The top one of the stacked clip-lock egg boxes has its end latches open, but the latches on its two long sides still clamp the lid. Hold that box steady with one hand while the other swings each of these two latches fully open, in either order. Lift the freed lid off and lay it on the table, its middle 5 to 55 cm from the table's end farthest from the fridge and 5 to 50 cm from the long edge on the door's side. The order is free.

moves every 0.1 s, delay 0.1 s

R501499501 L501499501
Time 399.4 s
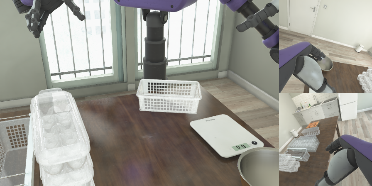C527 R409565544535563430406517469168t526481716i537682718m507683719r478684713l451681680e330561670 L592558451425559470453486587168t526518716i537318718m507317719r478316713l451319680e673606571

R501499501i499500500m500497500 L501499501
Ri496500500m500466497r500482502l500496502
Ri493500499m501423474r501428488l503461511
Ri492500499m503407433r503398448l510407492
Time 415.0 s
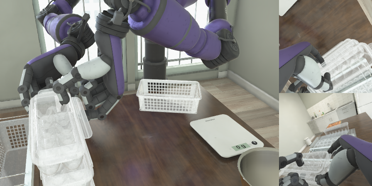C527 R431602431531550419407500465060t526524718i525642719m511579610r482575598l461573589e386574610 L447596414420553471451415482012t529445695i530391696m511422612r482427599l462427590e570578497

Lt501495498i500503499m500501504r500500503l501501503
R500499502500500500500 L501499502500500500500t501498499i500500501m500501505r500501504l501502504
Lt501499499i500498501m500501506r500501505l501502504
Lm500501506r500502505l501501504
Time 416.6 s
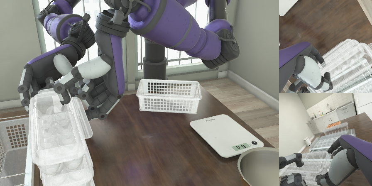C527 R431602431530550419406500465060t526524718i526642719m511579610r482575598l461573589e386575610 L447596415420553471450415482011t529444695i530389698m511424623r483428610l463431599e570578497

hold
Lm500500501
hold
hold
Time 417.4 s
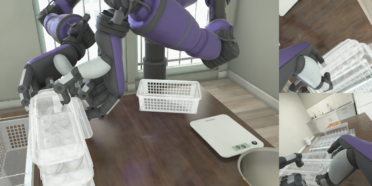C527 R431602431530550419406500465060t526524718i526642719m511579610r482575598l461573589e386575610 L447596415420553471450415482011t529444695i530389698m511424624r483428610l463431599e570578497

hold
hold
hold
hold
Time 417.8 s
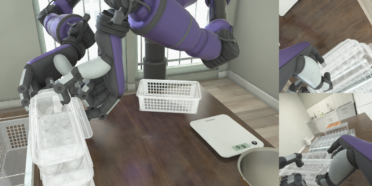C527 R431602431530550419406500465060t526524718i526642719m511579610r482575598l461573589e386575610 L447596415420553471450415482011t529444695i530389698m511424624r483428610l463431599e570578497

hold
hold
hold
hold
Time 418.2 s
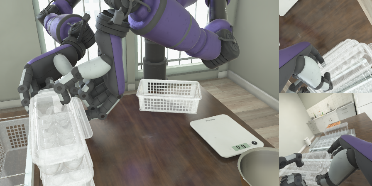C527 R431602431530550419406500465060t526524718i526642719m511579610r482575598l461573589e386575610 L447596415420553471450415482011t529444695i530389698m511424624r483428610l463431599e570578497

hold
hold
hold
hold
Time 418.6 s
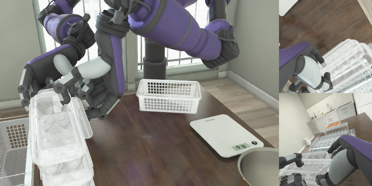C527 R431602431530550419406500465060t526524718i526642719m511579610r482575598l461573589e386575610 L447596415420553471450415482011t529444695i530389698m511424624r483428610l463431599e570578497

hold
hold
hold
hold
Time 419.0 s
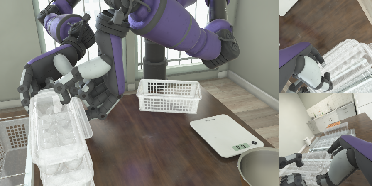C527 R431602431530550419406500465060t526524718i526642719m511579610r482575598l461573589e386575610 L447596415420553471450415482011t529444695i530389698m511424624r483428610l463431599e570578497

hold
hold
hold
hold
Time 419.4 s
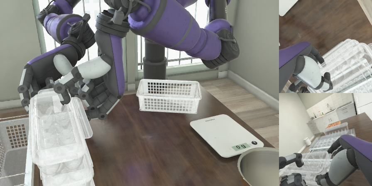C527 R431602431530550419406500465060t526524718i526642719m511579610r482575598l461573589e386575610 L447596415420553471450415482011t529444695i530389698m511424624r483428610l463431599e570578497

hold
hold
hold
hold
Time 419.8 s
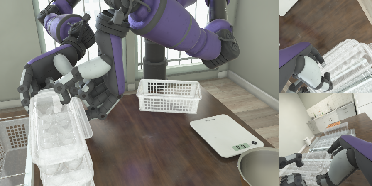C527 R431602431530550419406500465060t526524718i526642719m511579610r482575598l461573589e386575610 L447596415420553471450415482011t529444695i530389698m511424624r483428610l463431599e570578497

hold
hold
L502497501500500499500
L504495502501500497500t500499500i500501500
L506493503502500496500t500501500i500499500l500499500
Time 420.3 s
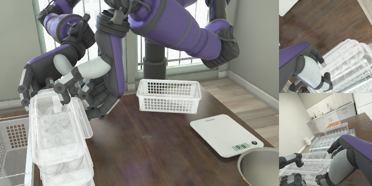C527 R431602431530550419406500465060t526524718i526642719m511579610r482575598l461573589e386575610 L447596415420553471450415482011t529444695i530389698m511424624r483428610l463431599e570578497

L506491503502500495500t500503500i500498499l500499500
L506491503502500495500l500501500
L505493503502500494500l500501500
R501499501 L507492503502500494500
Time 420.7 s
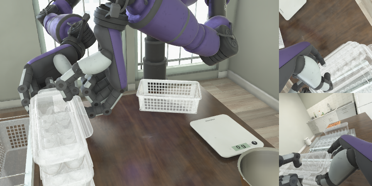C527 R431602431531550419406500465060t525524718i526642719m511579610r482575598l461573589e386575611 L450594416424559473445419479015t529446695i529386698m511424624r483428610l462430599e568574496

Rt502535495 L508492504502500494500
L511492505502500494500i500501500
L512492505502500494500
L508494504502500496500t500501500i500501500m500500502r500500502l501500502
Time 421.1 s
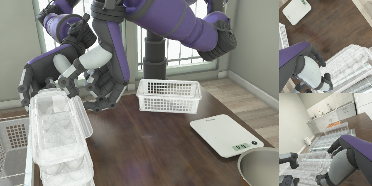C527 R431602431531550419406500465060t525524718i526642719m511579610r482575598l461573589e386575611 L454591417429566475438425477015t529447695i530387698m511424624r483429610l462431599e565569494

L503497502501500498500t500502500m500500504r500500503l501500503
Lt500502501r500500504l501500503
Lm500499504l501500503
L501497502500501500500t500505501i499496500r500501503
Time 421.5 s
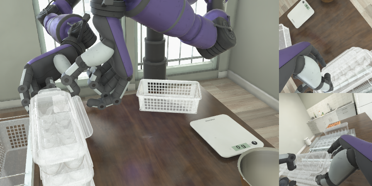C527 R431602431531550419406500465060t525524718i526642719m511579610r482575598l461573589e386575611 L456591418432569476435428476016t529448695i530387698m511424627r483429613l462431602e564567493

L500486503500507498500t499509505i498491506
L499474505501514496500t498510505e484468492
L499470507501517494500t499506505e487457489
L499475509500517494500t499503502e492457489
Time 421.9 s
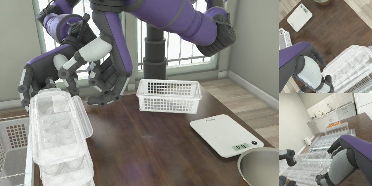C527 R431602431531550419406500465060t525524718i526642719m511579610r482575598l461573589e386575610 L455586419432571484431430483029t528456700i528379703m511423630r483430616l463431604e563562492

R503498504500502500500e506497495 L500485512500517496500e497469492
R506498508500504500500e506495494 L501492515500518498500e499480496
R509498511500505501500e508494493 L501495517499518498500e499485497
R511498512500506501500e509493492 L500494517499518498500t500499500e497485498
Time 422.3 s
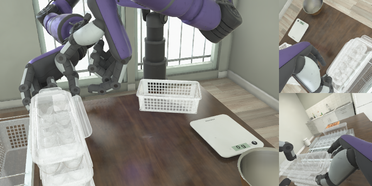C527 R431602433528550418405501467060t525524718i526642719m511579610r482575598l461573589e386574610 L455579425435576501424435502032t527459702i528378704m511423630r483430616l463431604e565549488

R512499513500507500500e509490490 L499494517499518498500t500499500e493485498
R512499514501507500500e510488489 L499495517500518497500e492486499
R514498516501507500500e514493489 L499496517500518497500e491486499
R515498517501508500500e519500490 L498494518499518497500e491486499
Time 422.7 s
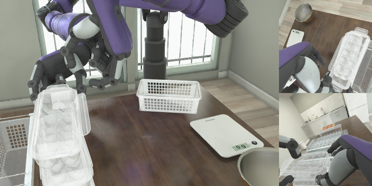C527 R435601438520549415403500477060t525524718i526642719m511579610r482575598l461573589e387570607 L455578433441579517425439525031t527458702i528378704m511423630r483430616l463431604e568544486

R516499518501509500500e523504491 L499494518499518497500e492484499
R516500518501510500500e526505491 L499494517499518498500e493480497
R516499518501510501500 L499495517500518498500e493478498
R517500519501510501500 L498495518500518498500e493479499
